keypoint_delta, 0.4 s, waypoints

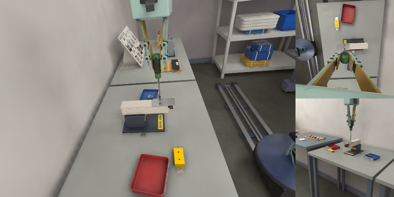R 7 258 592, 0 100 0, -97 0 23, 30. Camera 570, -7 58 81, 99 11 0

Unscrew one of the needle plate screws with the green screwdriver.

R500500499477500479523499521
